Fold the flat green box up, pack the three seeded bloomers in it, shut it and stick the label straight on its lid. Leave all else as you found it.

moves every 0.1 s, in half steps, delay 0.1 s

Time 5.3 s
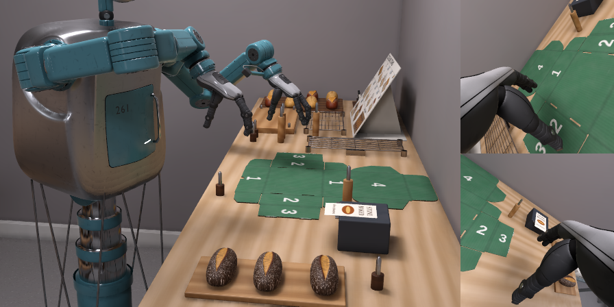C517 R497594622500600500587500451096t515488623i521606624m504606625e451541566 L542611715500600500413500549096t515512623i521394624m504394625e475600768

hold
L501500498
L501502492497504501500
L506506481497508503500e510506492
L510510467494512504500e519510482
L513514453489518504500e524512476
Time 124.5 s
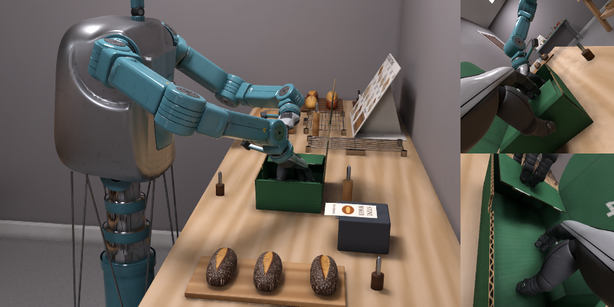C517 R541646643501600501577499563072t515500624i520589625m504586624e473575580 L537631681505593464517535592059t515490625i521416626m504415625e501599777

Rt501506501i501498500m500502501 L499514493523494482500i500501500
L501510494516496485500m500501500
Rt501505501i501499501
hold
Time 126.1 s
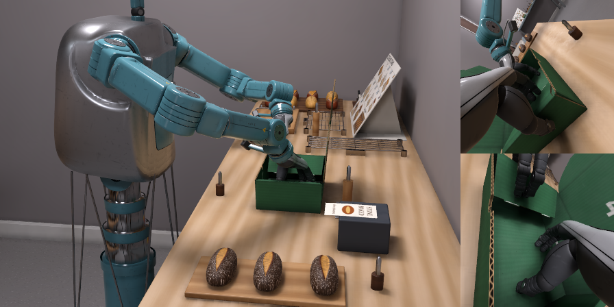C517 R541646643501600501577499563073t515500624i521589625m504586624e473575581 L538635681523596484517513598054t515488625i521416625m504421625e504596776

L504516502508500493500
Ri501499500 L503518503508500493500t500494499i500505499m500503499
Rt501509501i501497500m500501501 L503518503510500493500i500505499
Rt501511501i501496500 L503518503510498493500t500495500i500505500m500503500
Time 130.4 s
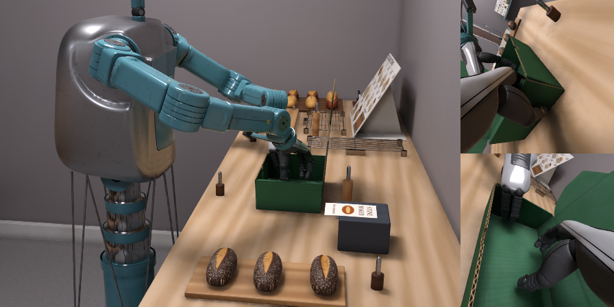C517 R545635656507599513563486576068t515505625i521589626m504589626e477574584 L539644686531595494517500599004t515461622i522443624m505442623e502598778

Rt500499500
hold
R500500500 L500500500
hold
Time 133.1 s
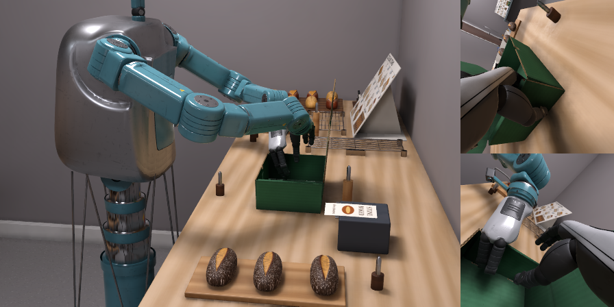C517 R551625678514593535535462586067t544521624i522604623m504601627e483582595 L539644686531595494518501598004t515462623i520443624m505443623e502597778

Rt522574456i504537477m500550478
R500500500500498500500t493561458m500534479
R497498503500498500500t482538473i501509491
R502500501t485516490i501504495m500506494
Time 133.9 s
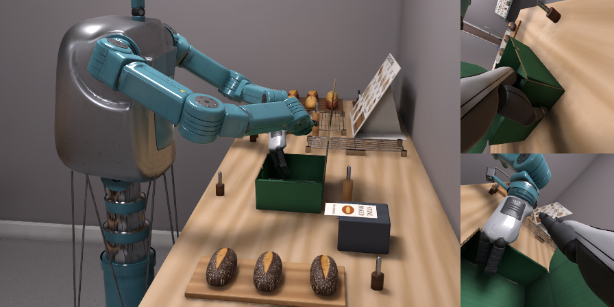C517 R552626679514592537534461585029t555604574i527643597m504654602e483584597 L539644686531595494518501598004t515462623i520443624m505443623e502597778

R516554533518492504500 Li500509497m500509496
R517564536518492504500 Li500508497
R515570531514494502500 Lt502487496
R509562519509496500500
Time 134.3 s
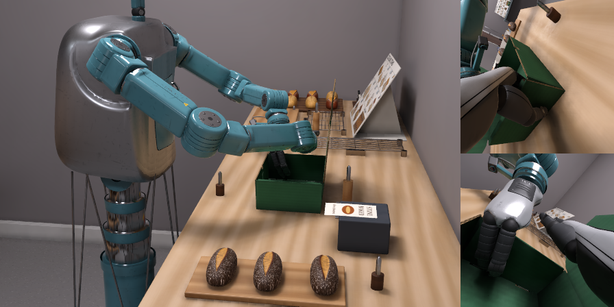C517 R554639687509587548530451582029t555604574i527643597m504654602e484597610 L539644686531595494518501598004t515462623i521443624m505443623e502597778

R504546506
R502530496 Lm500508496
R501522494
R499520493e500500500
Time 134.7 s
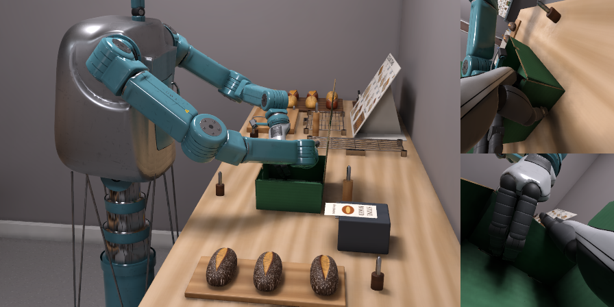C517 R555645687509586550530449581029t555604574i527643597m504654602e484600615 L539644686531595494518501598004t515462623i521443624m504443623e502597778

R499522488t500500501
R498522486
R498522486
Rt499499502
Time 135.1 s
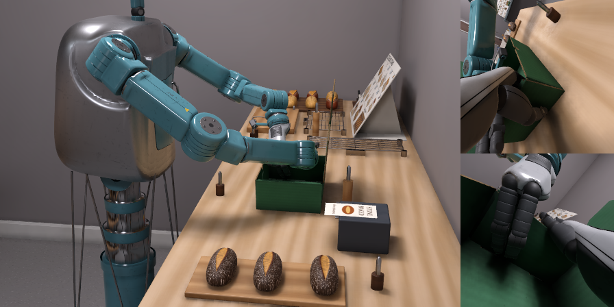C517 R554646687509586550530450581029t556605573i527643597m504654602e484599614 L539644686531595494518501598004t515462623i521443624m504443624e502597777

R500522487
Rt499499503
hold
hold
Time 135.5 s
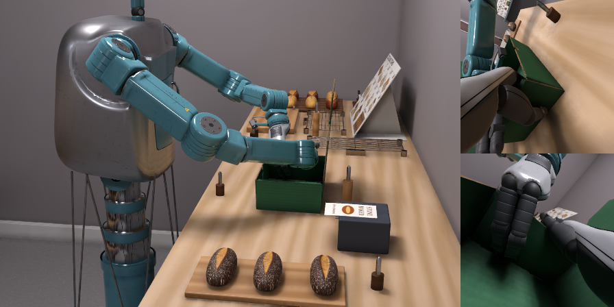C517 R554646686509587549530451582029t556604574i527643597m504654602e484599614 L539644686531595494518501598004t515462623i521443624m504443624e502597777

hold
R500526487t500498503 L504508502t502489496i500507497
R500530485
R499534484 L504510502t502490497
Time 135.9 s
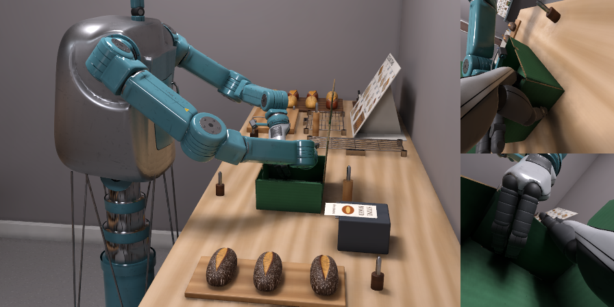C517 R554646686509587549530450581029t555604574i527643597m504654602e484599614 L539644686531595494518501598004t515462623i521442624m504442624e502598777

R497538483 L504510502t502491497i500507498
R498540481t500498503 L504512502m500508496
R496540480 L503512503
R497540479 L503512503
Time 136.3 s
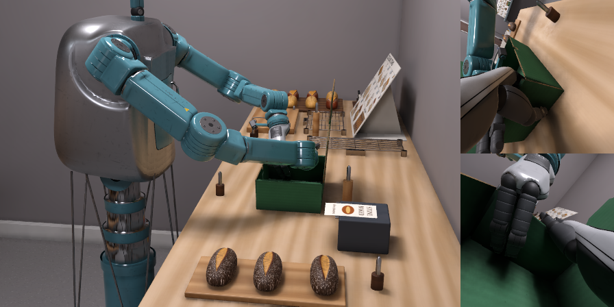C517 R555646686508587549531451581029t555605573i527643597m504654602e484599614 L539644686531595493518501598004t515462623i521442624m503442624e502598777

R497540479t500498504 Lt502492497i500506497
R496540480t499498504
Rt499497505
Lt502492498i499506498
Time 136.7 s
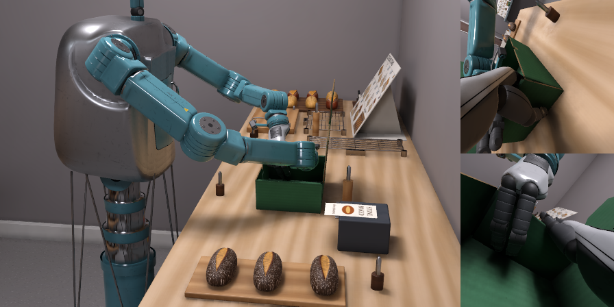C517 R554646685508586550531450581028t555605572i527643597m504654602e484599614 L539645686531595493518501598004t515462623i521442624m503442624e502598778

Rt500496506
R497534488t499497506 Lt503489497i499508498
R497510497t499497507 Lt503482493i499512495m501511495
R499480502 L505506504t504481493i500513495
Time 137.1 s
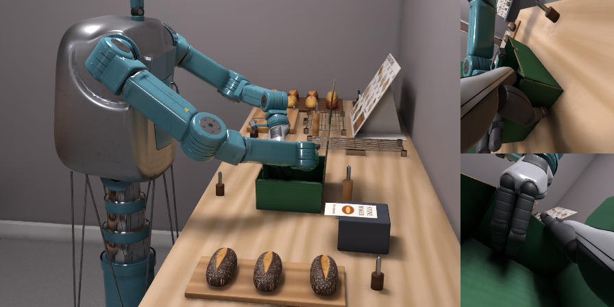C517 R554646685508587549531451582029t554604575i527643597m504654602e484599613 L539645686531595493518501598004t515462623i520443624m503443623e502598778

R495448491494502495500t500497505 L503504503t504480492m501512494
R490418478485506495500t501499501e498442422 L503502503i500513495
R484408467480510495500t502501497e499420414 Lt503480492
R482416468482510496500t501502496e498420431
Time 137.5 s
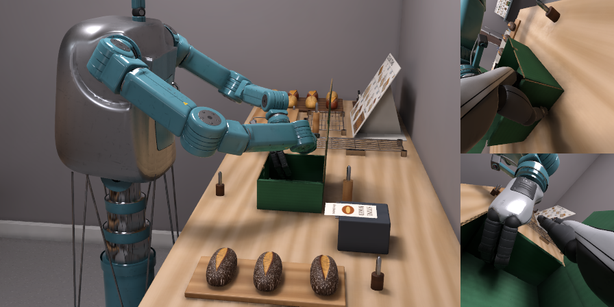C517 R553631680513591539533459585032t555602578i527643597m504654602e484588600 L539644687531595494518501598004t515462623i522444624m503444623e502598778

R488448479t500502496e498450462
R496482494497502501500e499482488
R500502500499500502500 Lt503482493i499510496m502510495
Lt503480492i499511495
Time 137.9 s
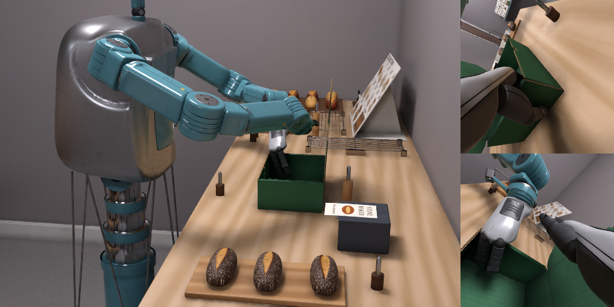C517 R551625678514593534535463586030t555604575i527643597m504654602e483581595 L539644687531595494518501598004t515462623i522444624m503444623e502597778

Rt501500500 Lt503479491i499512495m501511494
Rt511493504i499496506m500497502
Rt523468520i497486515m500490509
Rt513438538i495471523m500475518
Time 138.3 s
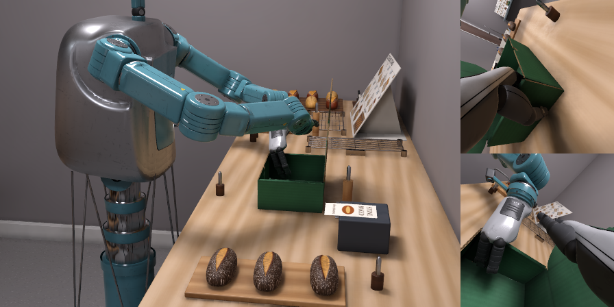C517 R551625678514593535535463586034t567595580i526639603m504649606e483582595 L539644687531595494518500598003t515462623i522444624m503444623e502597778

Rt480415545i496470521m500463519
R500500500t442414529i497481511m500468512
Rt447435512i499488505m500479505
Rt469467498m500490501
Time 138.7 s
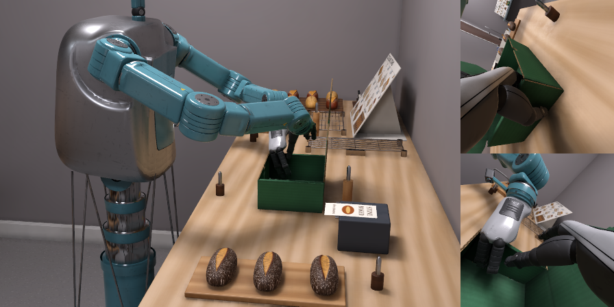C517 R551625678514593535535463586095t528499626i521608623m504611624e483582595 L539645687531595494518500598003t515462623i522444624m503444623e502598778

Rt491488497m500496501
Rt494496499
Rt496499500e496520505
Re491538511
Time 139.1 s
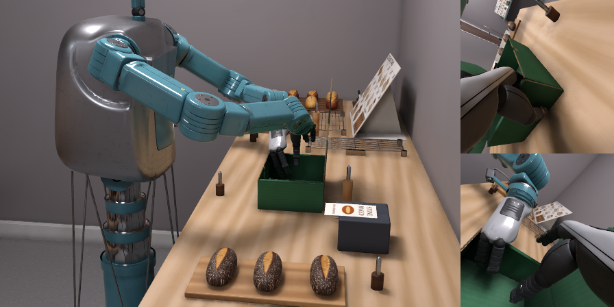C517 R551625678514593534535463586096t516487623i521602626m504607625e483583595 L539645687531595494518500598003t515462623i522444624m503444623e502598778

Re488546517
Re487546518
Re487546523
Re488546527
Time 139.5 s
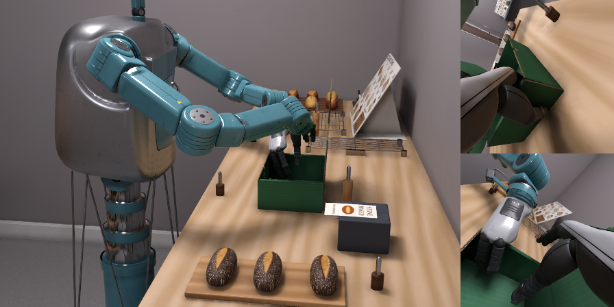C517 R551625678514593535535463586096t516488623i521602626m504607625e480593599 L539645687531595494518500598003t515462623i522444624m503444623e502598778

Re489544530
Re488542532
hold
hold
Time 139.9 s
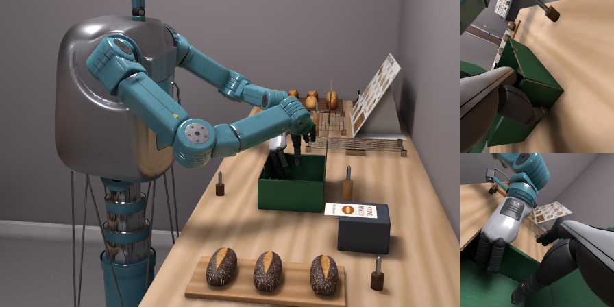C517 R551625678514593535535463586096t516488623i521602626m504607625e478601605 L539645687531595494518500598003t515462623i522444624m503444623e502598778

hold
R494496480495506502500t499504501i500499500m500496500 Lt502485495i499509497m502508496
R486494458491512505500t499510502i500494500m500491500 Lt500496499i500503499m501502499
R479490440489516506500t500513501i500492499m500488500 Lt500501500i500499500m499500500
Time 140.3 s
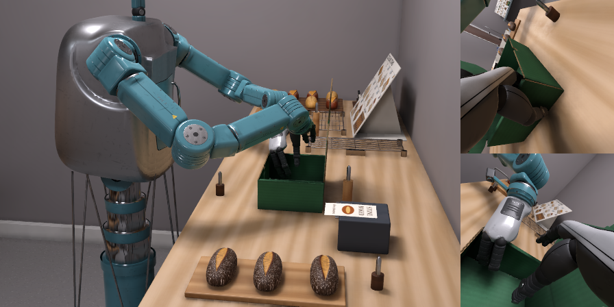C517 R550624673514594531539466586094t515491624i521598627m504602625e476600601 L539644687531595494518501598005t515463623i522443624m504443623e502597778

R473490429487520509500t500512501i500494499m500488500 Lt500501500i500499500m499499500
R470488421484522510500t500507499i500499499m500495500 Lt500501500i500498500m499498500
R470488421484522510500t500499499i500497500m500495500 L500498500t500502500i500498500m500498500
R469486422484522510500t500501499 L501480498501498503500t500506500i500494500m500494500
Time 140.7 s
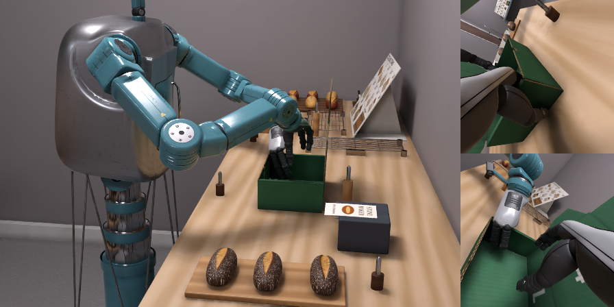C517 R544622656512598518554478581074t515503625i521592625m504592625e469596589 L539645687530595494518500598009t515465624i522441624m502441624e502598778

R472488426484522510500t500505500i500496500 L503458499502498505500t500507500i500494500m501494501
R484496444486522511500t500501500i500499500 L503438497502500510500i499496501
R497508468488522512500t500501500 L503426497501500512500t500503501i499498501m501498501
R505530480487522514500t500499500 L503420497500498513500m501499501
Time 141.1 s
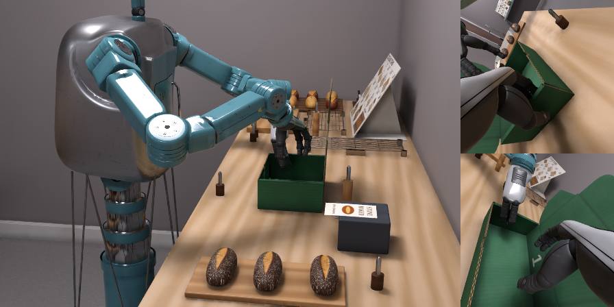C517 R540621644506600507568491572070t515505625i521589625m504590625e465592583 L539633687525597495517500599022t515472624i521435625m503435625e506592777

R505550485487522514500 L506426501499496513500
R501570492491514509500 L523448522485492513500
R500584500497504503500 L540474547470484513500
R501590507 L551488563461478513500
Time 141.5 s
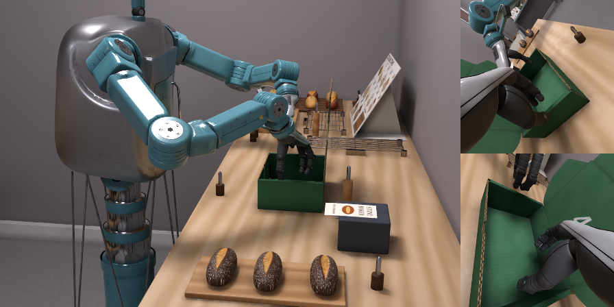C517 R540635642499600500576500565070t515504625i521589625m504589625e465596585 L544621691516598486510512599023t515472625i521435625m504434625e506589781

R501586507 L552490563461478513500
R501564503 L551490561462478511500
R500538500 L550492558460478510500
R496528498 L552492554460480510500
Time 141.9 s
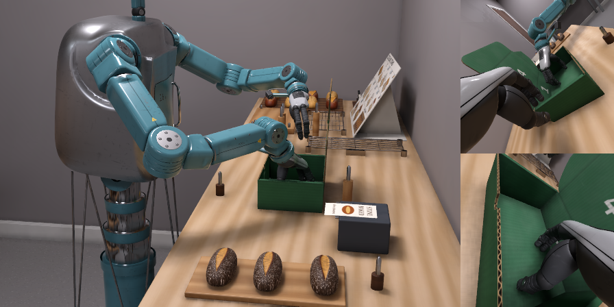C517 R541646643501600500576499565070t515503624i521589625m504588625e463600588 L554618703512591460492541591023t515472625i521435625m504434625e497594791

R496532498 L560494543465480510500
Rt500502500m500503501 L574496516475488506500
R495534496t500503500 L586498491484496501500
Rm500504501 L588498472488500497500
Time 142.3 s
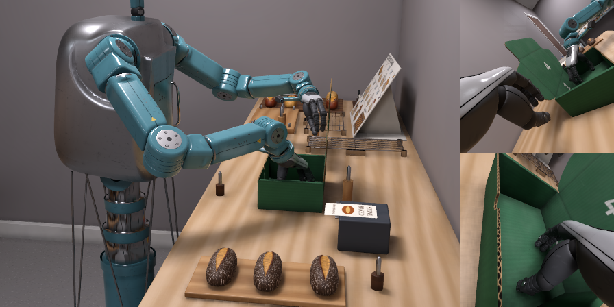C517 R541646643501600500576499565071t515502624i521588625m504587625e463601588 L569617707512581443482558579023t515472625i521435625m504434625e499598785

Rt500504501m500505501 L579498461491500496500
Rt499505501i500502500 L546500457
Rm500506501 L513502457500498500500e513494477
L501504474
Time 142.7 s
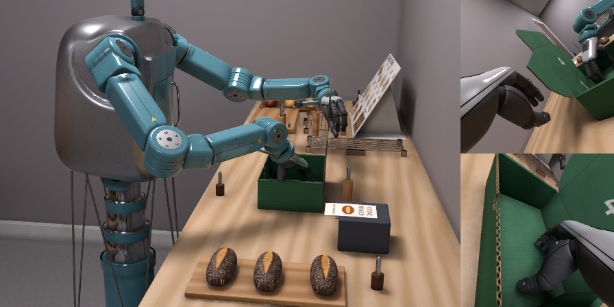C517 R541646643501600500576499565070t515502624i521589625m504587625e463601588 L578616699514579440483562577023t515472625i521435625m504434625e506595772

Rt499506500m499507501 L502502490
hold
Ri500502500
Rt499506501m499507502
Ri501502500m499508502
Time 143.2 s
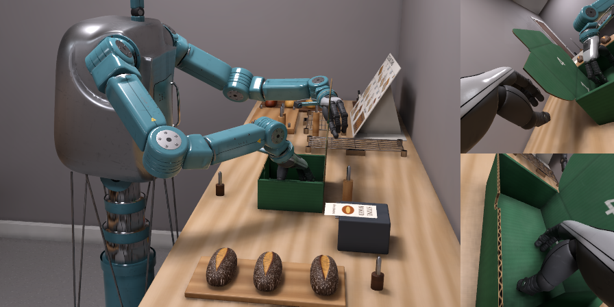C517 R541646643501600500576499565071t515503624i521590625m504588625e463601588 L578616698514579440483562577023t515472625i521435625m504434625e506595772

Rt499507501
hold
Ri500499500m499509502
Rt499508501
hold
Rm499510502
L501504492t501494500i500505500m500505500
Rt499508500 L493504477
Rm499511501 L474504475500502500500t500494500i500505500m500505500
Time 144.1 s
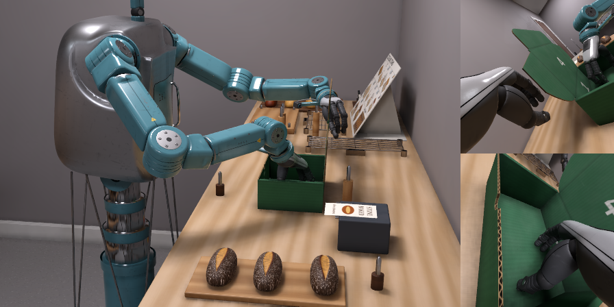C517 R541646643501600500576499565070t515503625i522590625m504588625e463601588 L577616696514579440483562577015t515468625i521438626m504438625e505596772

L455502493502506501500t500495500i500505500m500505500
L445502506504508502500t500495500i500505500m500505500
Rt499508500 L445502501504510502500t500495500i500506500m500505500
Rm499511501 L448502489504510502500t500495500i500506500m500505500
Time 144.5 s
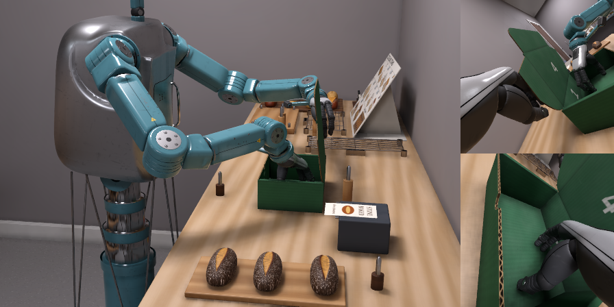C517 R541646643501600500576499565070t515504624i522590625m504588625e463601588 L566616695511580441487560579003t515462625i521444626m504444625e501599779

Rt499509500 L451502478505510502500t500495500i500506500m500505500
Ri499499500m499512502 L453502468505510502500t500495498i500504498m500502499e499496508
L462504458504510502500t501486495i500509496m500505498
L472504450506504501500t502484494i499510496m500505498
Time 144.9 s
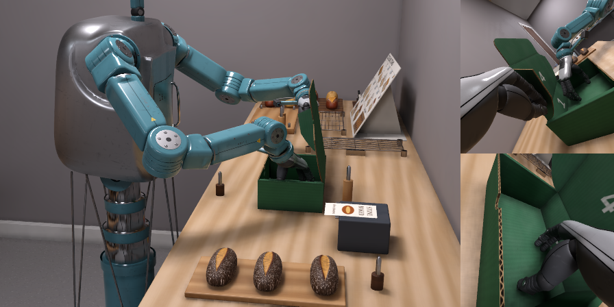C517 R541646643501600500576499565070t515504624i521589625m504589625e463601588 L555616689507582443492557582000t515458624i521449625m504449625e500599781

Rt499509501 L480504443511490496500t501493498i500504499m500502500
Rm500512502 L491502439514478493500t501497499i500502499m500499500
L500502436515472491500
L515500439515472491500t501497499m500499500
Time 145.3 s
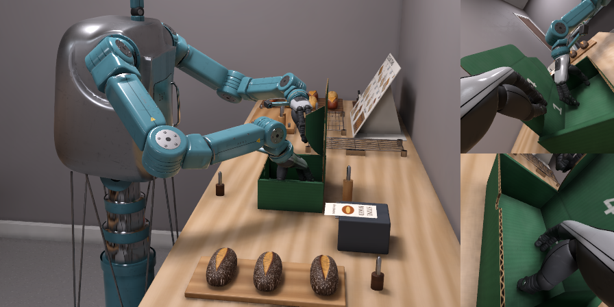C517 R541646643501600500576499565070t515504625i521589625m504589625e463601588 L553617678517586453483550585000t515458624i522448625m504450624e502597779

Rm499513501 L526500442515472491500
R498534499t499509500 L531500455511474494500
L530500472505482498500
L525502483502488501500t500497499
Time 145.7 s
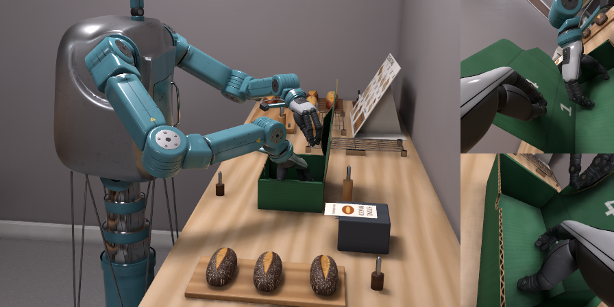C517 R541646643501600500576499565069t515505624i521589625m504589625e463601588 L558616668528589463470544585000t515458624i522448625m504450624e505597769

L524504487500490500500
L518504489500492500500
hold
Rt499508500
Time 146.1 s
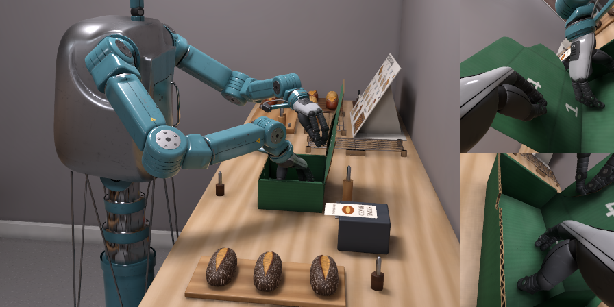C517 R541646643501600500576499565071t515504624i521589625m504592625e463601588 L560616667530589465466544583000t515458624i522448625m504450624e506597766

Rm499509501
Rm500507501
Rm500505501 L497506501502502501500t500500499i500499500m500496501
Rt499509501m500504501 L484506506504502502500t500515501i501485502m500484502
Rm500502501 L468508512505504502500t500529501i502472502m499474502
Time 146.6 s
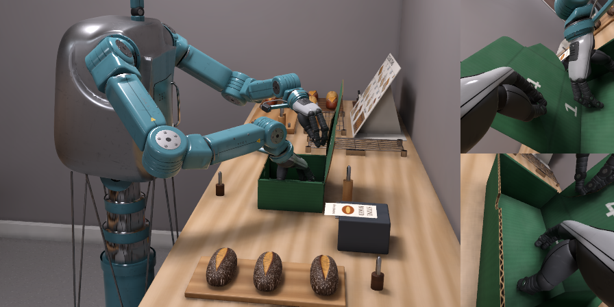C517 R541646643501600500576499565073t515504624i521589625m504595625e463601588 L558616667529589466466543584001t514461624i522445626m504446625e505598767

Rt499510501m500501502 L458510516505506502500t500533500i500468500m500472501
Rt500507500i500498500m500501500 L453512516509508504500t500522499i499479498m501479499e496498529
Rt500510500i500495500m500498500 L453514512512508508500i498491498m501487499
R495518496t500516500i500492500m500496500 L459512503516508509500t501503500
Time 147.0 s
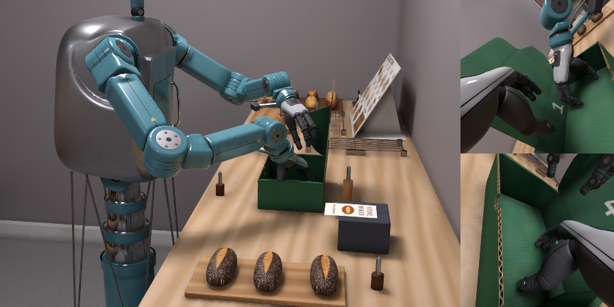C517 R541646643501600500576499565073t515503624i521588625m504594625e463601588 L548618671525592470470537588062t515492624i522414625m504416625e504598772

R495488498503498499500i500492500m500495500 L468512499517506510500m500498500
R494448493504496495500t500512500i500495500m500495500 L474512495518506513500
R497402488509494491500t500492500i500506500m500497500 L475512493520506514500
R495386473509494491500t500488500i500508500m500499500 L477508492518504513500
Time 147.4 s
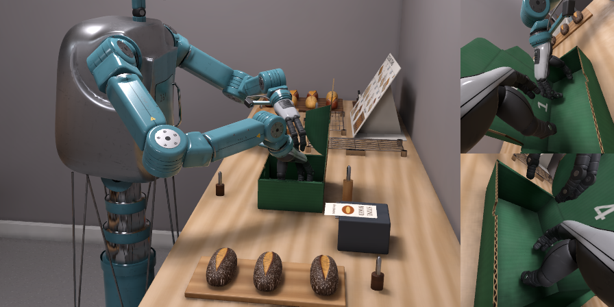C517 R540636642504600503574495567056t515515625i521583625m504589625e462597584 L541621670516597482471522593064t515493625i521414625m504414625e507595769

R493396453509494491500 L484508493514504508500
R493422442508494493500 L491506496508502506500
R494454440507494494500
R497480453
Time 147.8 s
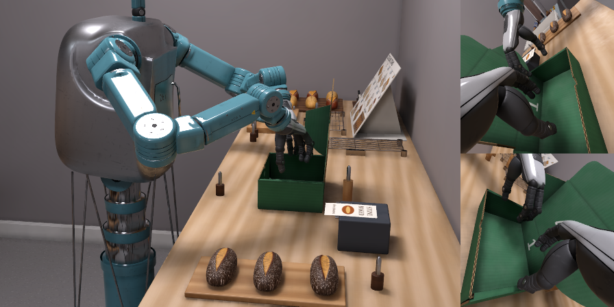C517 R539618631509599509571487570069t515505625i521589625m504589625e457589576 L538622670511599488472514595064t515493625i521414625m504414625e508594766

L500502500
R500502496500500500500
R500502500
hold
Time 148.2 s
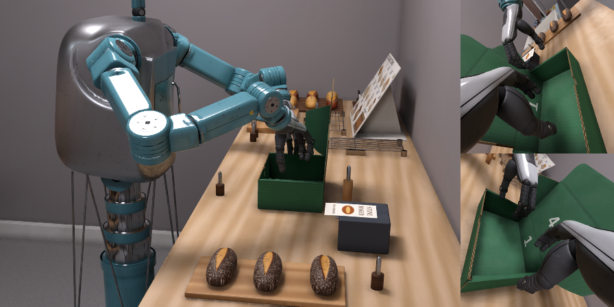C517 R539618628510599510570486570069t515505625i521589625m504589625e456589575 L538622670511599488471514595064t515493625i521414625m504414625e508594766

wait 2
L496500498
hold
L498500499
hold
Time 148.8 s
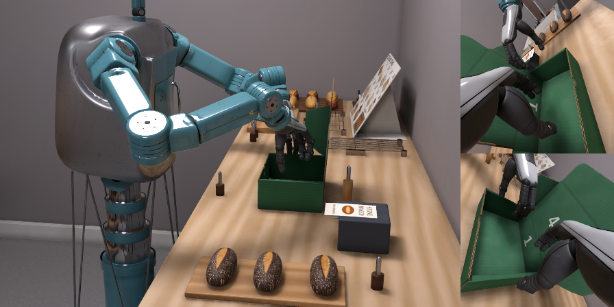C517 R539618628510599509570486570069t515505625i521589625m504589625e456589575 L538622670511599488471514595064t515493625i521414625m504414625e508594766

hold
R500500485504498495500t500504500i500495500m500495500 L500512496506502501500
R501500470510494493500 L501524494512504503500
R502502457513490491500t500504500i500495500m500495500 L500542489514504504500
R503502451515490487500t500504500i500495500m500495500 L501556492512502503500
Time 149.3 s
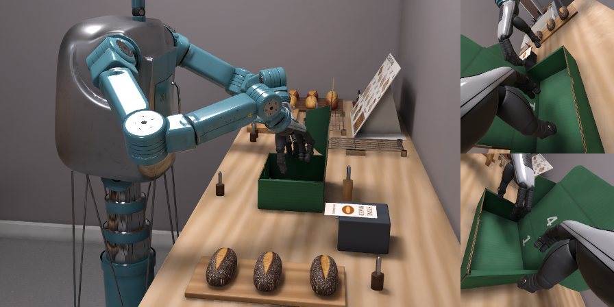C517 R539618624513598514568481571062t515508625i521584625m504585625e453589573 L538625669510599494473509596064t515493625i521414625m504414625e508594762

R502502448517490488500t500504500i500495500m500495500 L499564493510500502500
R501500445517488488500t500504500i500495500m500495500 L500564496508500501500
R501500444517488486500t500504500i500495500m500495500 L500564496
R503502444517488486500t500504500i500495500m500495500 L501562498504500502500
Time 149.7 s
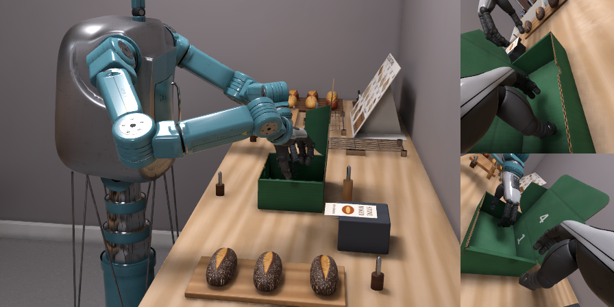C517 R540617613520594528559466573051t515512625i521578625m504579625e448590573 L538639668508600500474502596064t515493625i521414625m504414625e506598759

R502502446515488487500t500504500i501495500m500495500 L498550499
R504502447515488487500t500504500i501495500m500495500 L500534500
R511500452515490487500t500504500i500495500m500495500 L499524502
R524502461515492487500t500505500i500495500m500495500 L501528503
